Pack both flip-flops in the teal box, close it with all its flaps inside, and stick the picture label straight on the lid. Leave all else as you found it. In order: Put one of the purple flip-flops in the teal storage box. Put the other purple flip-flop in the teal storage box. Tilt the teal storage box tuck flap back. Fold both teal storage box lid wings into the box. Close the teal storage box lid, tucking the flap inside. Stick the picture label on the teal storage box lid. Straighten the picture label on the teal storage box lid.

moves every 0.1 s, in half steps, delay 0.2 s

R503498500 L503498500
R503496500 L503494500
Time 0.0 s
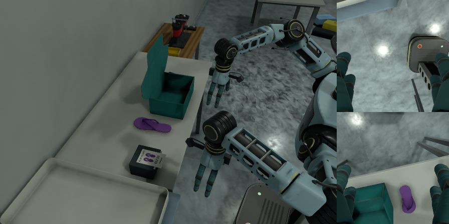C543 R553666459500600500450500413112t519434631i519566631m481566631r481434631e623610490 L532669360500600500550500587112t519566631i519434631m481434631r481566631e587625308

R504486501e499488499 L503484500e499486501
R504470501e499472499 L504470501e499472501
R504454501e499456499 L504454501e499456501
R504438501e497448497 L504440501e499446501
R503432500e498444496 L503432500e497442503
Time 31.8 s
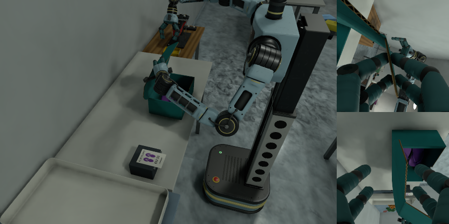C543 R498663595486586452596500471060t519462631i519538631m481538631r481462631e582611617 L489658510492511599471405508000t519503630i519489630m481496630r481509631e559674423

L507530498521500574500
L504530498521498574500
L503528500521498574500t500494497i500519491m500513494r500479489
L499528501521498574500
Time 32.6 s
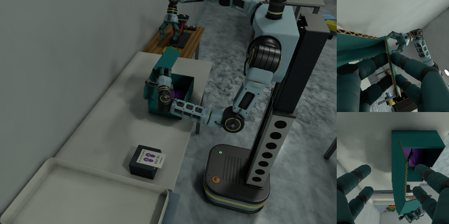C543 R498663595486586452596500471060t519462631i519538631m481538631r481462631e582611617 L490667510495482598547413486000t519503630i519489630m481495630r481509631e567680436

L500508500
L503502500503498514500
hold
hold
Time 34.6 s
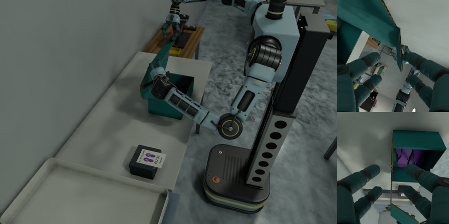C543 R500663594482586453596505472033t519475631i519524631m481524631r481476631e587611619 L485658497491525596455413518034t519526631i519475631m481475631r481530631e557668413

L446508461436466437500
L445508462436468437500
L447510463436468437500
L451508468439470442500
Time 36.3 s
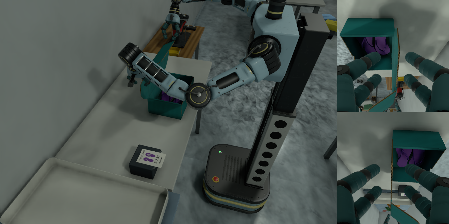C543 R500663594482586453596505472034t519475631i519525631m481525631r481475631e587611619 L467663483509587549404494528034t519525631i519475631m481475631r481525631e527640423

Re493566493
Re488568489
Re490570485
Re487572479
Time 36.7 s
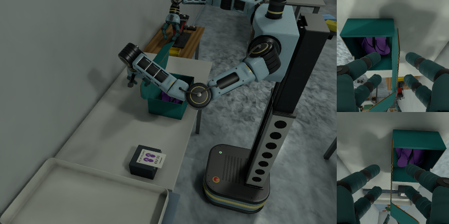C543 R500663594482586453596505473034t519475631i519525631m481525631r481475631e587619619 L467663483509587549404494528034t519525631i519475631m481475631r481525631e527640423

Re484572474
Re481570468
Re478568462
Re472568454
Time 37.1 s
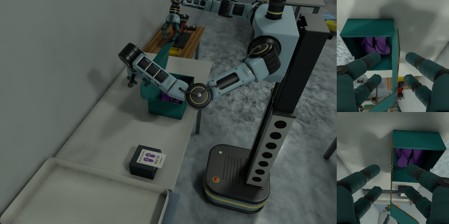C543 R500663594482586453596505473034t519475632i519525631m481525631r481475631e585630617 L467663483509587549404494528034t519525632i519475631m481475631r481525631e527640423

Re467564447
Re463560440
R501506496501502499500t500506500i500494500m500494500r500506500e469548446 L499506504t500494500i500505500m500504501r500495500
R498518490501504499500e481532465 L492518514500504497500
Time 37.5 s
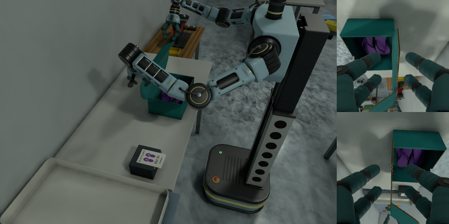C543 R500663594481586453596506473034t519475632i519525631m481525631r481475631e582641611 L467663483509587549404494528034t519525632i519475631m481475631r481525631e527640423

R494532483500506497500t500506500e495516485 L489534526t500494500i500505500m500504500r500495500
R489544476t500506500i500494500m500494500r500506500e503512494 L493548534500504497500t500494500i500505500m500505500r500495500
R489554471501504499500t500506500i500494500m500494500r500506500 L500556535t500494500i500505500m500506500r500495500
R489556468t500506500i500494500m500494500r500506500 L505558535t500494500i500505500r500495500
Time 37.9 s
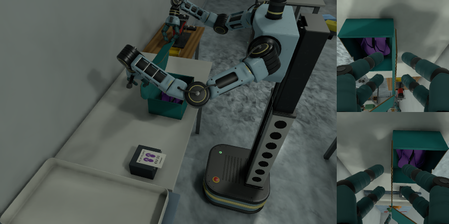C543 R499666593481586453595504470023t519481632i519520631m481520631r481480631e579647604 L465666485511587549405496530023t519519632i519480631m481479631r481520631e526640425

R492548471t500506500i500494500m500494500r500506500 L509548528t500494500i500505500m500505500r500495500
Rt500506500i500494500m500494500r500506500 L506532517t500494500i500505500m500506500r500495500
Rt500506500i500494500m500494500r500506500 Lt500494500i500505500m500506500r500495500
R501504496t500506500i500494500m500494500r500506500 L503504503t500494500i500505500m500506500r500495500
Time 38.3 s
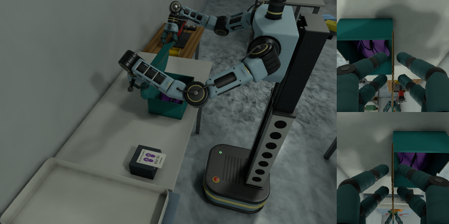C543 R497675588482587454595504469009t519488632i519513631m481513631r481487631e580650603 L466675491512587549405496530010t519512632i519485631m481484631r481515631e526643429

Rt500505500i500494500m500494500r500506500 Lt500495500i500505500m500506500r500495500
Rt500503499i500497499m500497499r500503499 Li500505500m500506500r500495500
Rt500505497i500492496m500493496r500507496 Lt500499499i500501500m500501500r500495500
Rt500508495i500487493m500488493r500511493 Lt500497499i500502499m500502499r500497500
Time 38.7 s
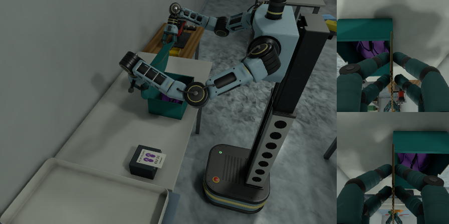C543 R497676588481587454595504469000t519493632i519509632m481508632r481492632e580651603 L466676491512587549405496530000t519506632i519490632m481490632r481510631e526644430

R504500498499508501500t500509495i500486493m500487493r500513493 L506498500500492500500t500493497i500507497m500507497r500496498
R513498495499524501500r500512494 L513498498503476500500t500490496i500512494m500512494r500492495
R520498491499542501500i500488494r500511495 L521500495503458500500t500489495i500515493m500515493r500489494
R526498486497554500500 L530500495503444500500e538538451
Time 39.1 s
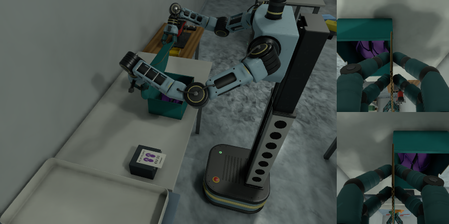C543 R497676588480587454594504467000t519493631i519507631m481507631r481493630e580651603 L466676492511587549404496528000t519505632i519490632m481491632r481507631e526644429

R531500482496562502500 L535500495503438500500e544540451
R533500479496564502500 L539500496504436498500
R533500476494564500500 L542500499504436496500i500513494
R533500471493564499500e549538489 L544500503505436494500
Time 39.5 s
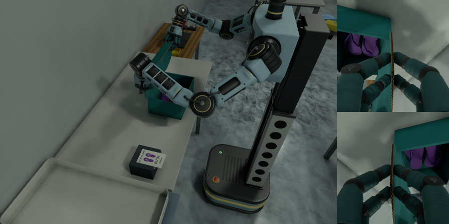C543 R500676586467586461581504442000t519493631i519507631m481508631r481493630e588656604 L470676491496586551400495500000t519505632i519492631m481492631r481506630e532649422

R531500466491564497500e542538482 L545500507507436493500
R530502462489564498500 L546500513508436491500
R527502460489564498500 L546502516510436490500
R523502458486564498500 L544502520511436488500r500492496
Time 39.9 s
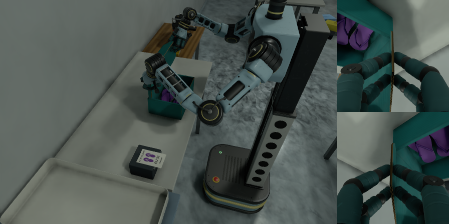C543 R505676582456585472556502417000t518493631i519507630m481509631r481494630e597662603 L476676492480585548406498465000t519506632i519492631m481491632r481505630e538654415

R520502456483564498500 L543502524512436487500
R516502454480564498500i500490495r500509496 L539502528515436487500
R513502451477562501500 L536502531518438487500
R508502450477562504500 L536502534522438488500
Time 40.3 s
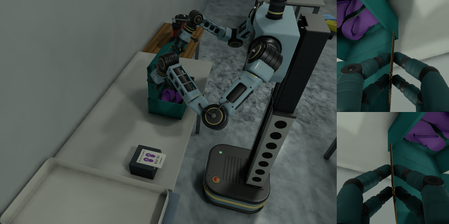C543 R508677575449584483525495403000t518493631i519507630m481509631r481494630e601667599 L483677495469584544424505436000t519506632i519492631m481491632r481505630e543657414

R508504450475558509500e516528466 L536504534527440492500
R510510449472554518500e534528469 L538508536534446496500
R517518453471542528500e570530472 L542518528538458506500m500516492r500494497
R530530459474522542500 L547528514544478517500
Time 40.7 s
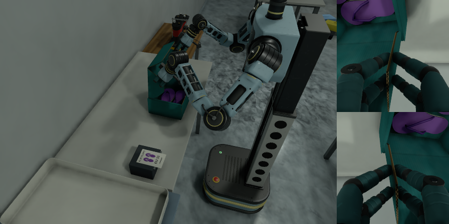C543 R509677568443582490492483402000t518493631i519507630m481509631r481495630e602672593 L488677500459581541449517416000t519506632i519492631m481490632r481505630e546663417

R542540470480502550500 L552538500546498530500
R549546477488484557500e672496489 L552546488544514538500
R550552484493474557500t500508497i500487494m500485493r500507497 L548550484540524543500
R548554490499468557500 L545552482534532546500e605476426
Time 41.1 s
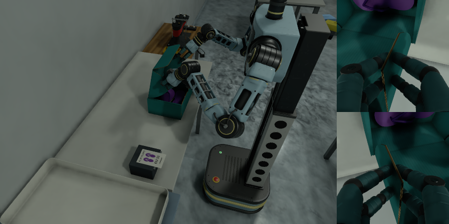C543 R513681562426566488486468406000t518494630i519508631m481510631r481495630e617676589 L494682503447566553457533416000t519505631i519490632m481490632r481504629e558669413

R545558493505466556500e610446532 L542558482531534549500i500515493m500517492r500495499e589476443
R542564493510468556500e575446540 L539562482526532552500e567478458
R539568496515474558500 L535566481523526554500e539480470
R535570497517480555500 L532570483517520555500e515486484
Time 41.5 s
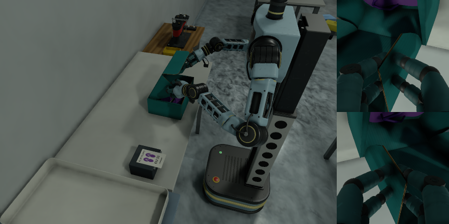C543 R520689559413542474512467406000t518494630i519510632m481510631r481494630e640671591 L501690501444542572436533431001t519505631i519489632m481490632r481505630e575666400

R528562499517486543500 L525560488514514546500
R520542499512490528500 L515540492
L510520498505506515500
R507508498502494507500
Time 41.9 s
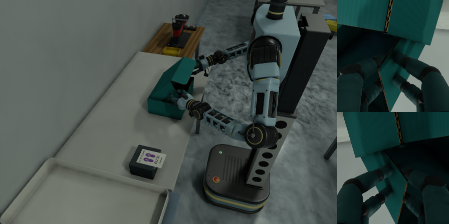C543 R525699559407520469527482406001t518493630i519511632m481510632r481493630e646666596 L505699498442520579423518439002t519507632i519488633m481489632r481506630e582665398

Li500518491m500518491r500493497
Rt500508498i500484492m500483492
hold
Rt500504499i500491496m500490496r500505499 Lt500494498i500510496m500510496r500496499
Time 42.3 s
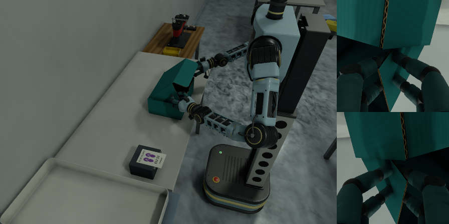C543 R526701559407517469529485405001t518493630i519511632m481511632r481493630e646665597 L506701498442516580422515440001t519506632i519489632m481489632r481506630e583665398

Rt500501500i500499500m500499500r500501500 Lt500499500i500501500m500501500r500499500
Rt500498500i500502500m500502500r500498500 Lt500502500i500498500m500498500r500502500
Rt500496500i500504500m500504500r500496500 Lt500504500i500496500m500496500r500504500
Rt500490500i500508499m500508499r500490500 Lt500510499i500493498m500492499r500509500
Rt500478500i500518498m500519498r500478500 Lt500523498i500481497m500480497r500524500
R499500501t500477499i500515499m500515499r500478500 Lt500537496i500472497m500472498r500539498
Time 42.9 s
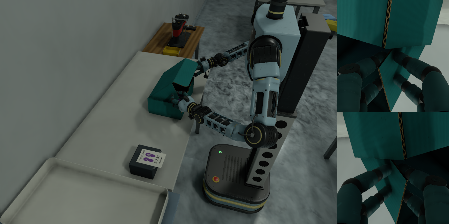C543 R526701559407517468530484406007t518491631i519514633m481513633r481491631e645664598 L506701498443516580421516441007t519509632i519485633m481487633r481509630e582664398

Rt500487500i500509499m500510499r500485500 Lt500538499i500466499m500465499r500549496
Rt500498500m500503500r500496500 Lt500529500i500472500m500471500r500534499
L501498499t500515501r500516500
Rt500503500r500503500 Lr500502501
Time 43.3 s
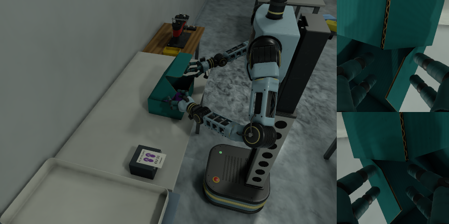C543 R526701559407516467531484406044t518468631i519528632m481528631r481470631e645664599 L506701498443516581421516441064t519542630i519462631m481463631r481541631e581664397

Rm500499500r500502500 Lt500501500
R508498497 L508496497500502500500r500498501
R525494491e516486507 L527492492
R543488486501498501500e529476510 L541486483499504499500e515472473
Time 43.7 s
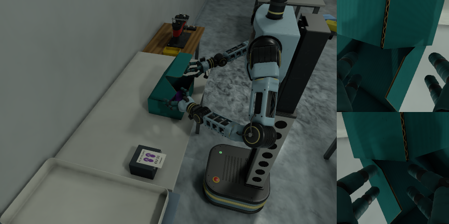C543 R526701559407516467531484406040t518472631i519528631m481529631r481472631e645664599 L506701498444516581420516441097t519557631i519444631m481444632r481557630e580664397

R558482485506494500500e536464514 L550480473494506500500e513458460
R552476497520490497500 L537470463482512505500
R530466520542484490500 L506458450464520512500
R504458548562480487500 L473446444445530517500
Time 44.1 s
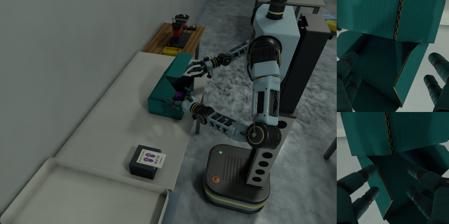C543 R532699557408517465532486406040t518472631i519528631m481528631r481472631e648661600 L512699495445518582419515443097t519557631i519444631m481444631r481556631e582660394

R481448570575478488500 L449436449434536523500
R469444580582478492500 L431426460430532525500
R464444582583476499500 L414410469433524525500
R466450577584472502500 L406392483443514520500
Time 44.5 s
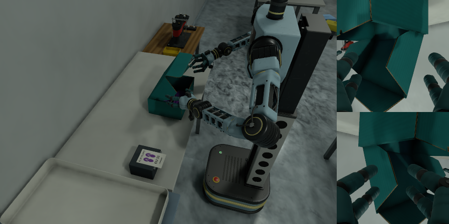C543 R533693564413534464542514410040t518472631i519528631m481528631r481472631e651653606 L508691487456537582411492456097t519557631i519444631m481444631r481556631e573643384

R470458567582466503500 L404374506459506511500
R471466558581462502500 L409366535472504501500e435548546
R469476553579460500500 L419364566480506492500e406578582
R468482555578460499500 L438372598478516485500e372574621
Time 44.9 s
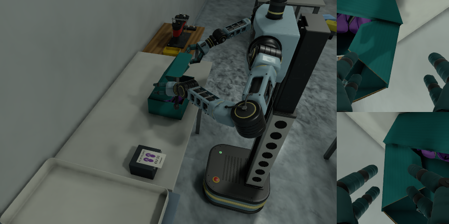C543 R528686576418549470555551434040t518472631i519528631m481528631r481472631e643641617 L493675485458556571409472468097t519557631i519444631m481444631r481556631e560630383

R465486558576458498500 L463386627470528480500
R455490559574454498500 L496408647455538477500
R437496556569448499500 L526432653440544479500
R418510541559438501500 L554460650430546484500
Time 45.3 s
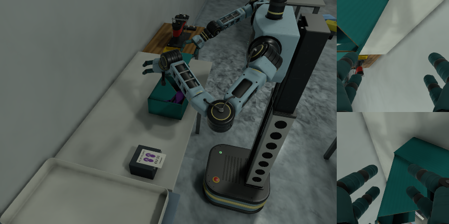C543 R522684585425561476566571474040t518472631i519528631m481528631r481472631e633628624 L483656500470568567405477480097t519557631i519444631m481444631r481556631e543642399

R403534519551428501500 L574484641423546488500
R397562493540422499500 L586506630422542493500
R394592469530418498500 L597522619423536494500
R399610452520424497500 L595530603432530494500e503420678
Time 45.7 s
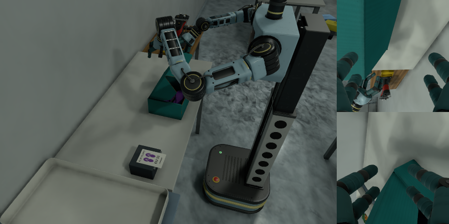C543 R509687592433570474567572520040t518472631i519528631m481528631r481472631e623640622 L491652524492591542402486512097t519557631i519444631m481444631r481556631e522635432

R411616443510434495500 L585530582445522495500e517428642
R427608443505450494500 L561522555462514497500e520444601
R445590451501468493500 L536512529479508499500e516470562
R463566463500484494500 Le509488528
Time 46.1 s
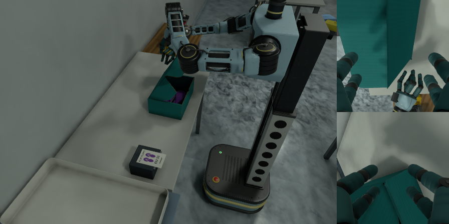C543 R493704586449575457554567551040t518472631i519528631m481528631r481472631e601654612 L505657540500600507405498531097t519557631i519444631m481444631r481556631e520623461

R481540477
hold
hold
hold
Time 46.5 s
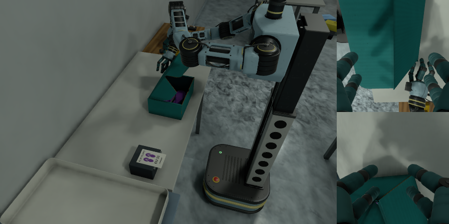C543 R487714580457576451550565557040t518472631i519528631m481528631r481472631e587657602 L507658542500600500406500533097t519557631i519444631m481444631r481556631e522619468

hold
hold
hold
hold
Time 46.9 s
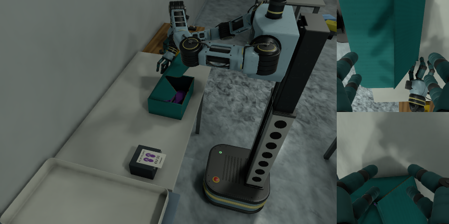C543 R487715580456576452551565557040t518472631i519528631m481528631r481472631e586657602 L508658542500600500406500533097t519557631i519444631m481444631r481556631e522619468

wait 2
R503508491 L507518493
R504520484501502499500 L511534488500498500500
R505530477 L515550487500496500500
R505532474501504499500 L515552487
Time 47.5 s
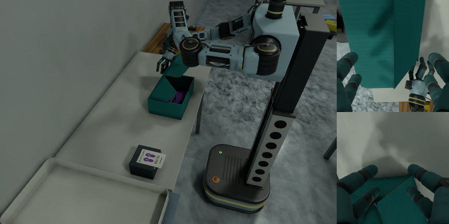C543 R487715580456576452551565557040t518472631i519528631m481528631r481472631e587657602 L508658542500600501406500533097t519557631i519444631m481444631r481556631e522619468

L512538490
R502512489 L508520494500498500500
hold
hold
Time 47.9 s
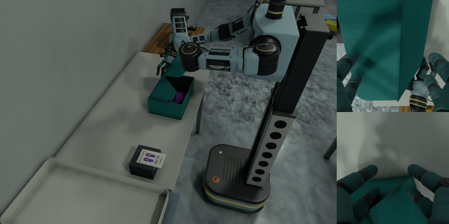C543 R488720577456577453552564556040t518472631i519528631m481528631r481472631e586659600 L510666541500600500405500531097t519557631i519444631m481444631r481556631e522624466

R503498497
hold
L504502496t500493500i500505499m500505499r500494500
L511514494t500487501i500511500m500511500r500488500
L520530491t500487500i500511500m500511500r500488500
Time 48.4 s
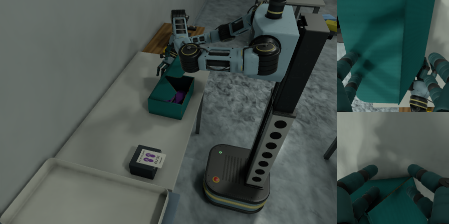C543 R488721577456577453552564556040t518472631i519528631m481528631r481472631e586659600 L510667540500600500405500531097t519557631i519444631m481444631r481556631e522624465

L525542488t500488500i500512500m500512500r500488500
L525548488t500489500i500512500m500512500r500488500
L524550489t500494500i500512500m500511500r500488500
L524550489500500503500t499500500i500505500m500510500r500495500
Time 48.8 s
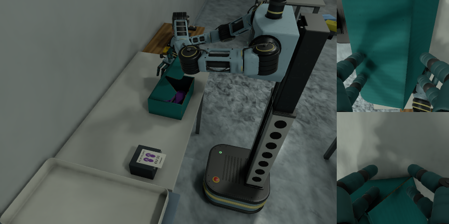C543 R488721577456577453552564556040t518472631i519528631m481528631r481472631e586659600 L512670540500600500405500531073t519543631i519454631m481454631r481545631e522626464

L521548492502500504500t500502500i500505500m500505500r500499500
L518546492503500511500i500505500m500505500r500502500
L517542491506500520500i500501500m500501500
L517538491509500528500t500493499i500509499m500510499r500489499
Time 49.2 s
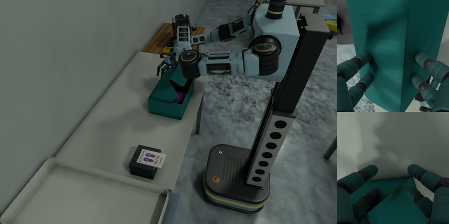C543 R488721577456577453552564556040t518472631i519528631m481528631r481472631e586659600 L516678539499600500405499531062t518539631i519461631m481462631r481537631e522630462

Rr500501501 L517534491511500535500i500508499m500509499
L515534492514500538500
L514532494513500539500t500497500m500507499
Rr500501500 L514532494514500541500
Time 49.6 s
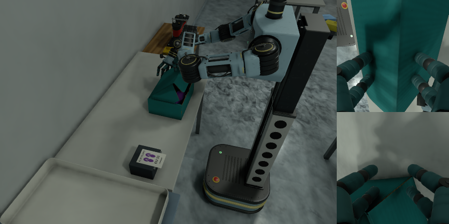C543 R488721577456577453552564556040t518472631i519528631m481528631r481472631e586659600 L518684538486599504406486530055t519536630i519465631m481465631r481535631e522633459

L513530495514500541500i500505500
L511530494514500541500i500504500
L510530495514500541500
Rr500501499 L507530496514500541500r500496500
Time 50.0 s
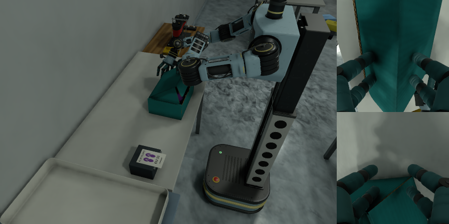C543 R488720577456577453552564556040t518472631i519528631m481528631r481472632e586659600 L520689537465593511411463528050t519534630i519468630m481467630r481532631e522635456

L506528497514500541500t500500501i500498501m500498501r500502501
L501526499513502539500i500497501m500497501r500503501e503504514
L499518499511500529500i500496501r500504501e502498516
Lm500498501r500503500
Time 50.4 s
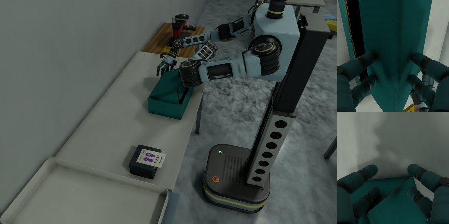C543 R488720577456577453552564556040t518472631i519528631m481528631r481472631e586659600 L521694537446582517422443525048t519533631i519469631m481469630r481530631e523637457

L499502499503500508500
L499500499r500500499
Lr500499500
L501498499500500500500i500501500m500501500
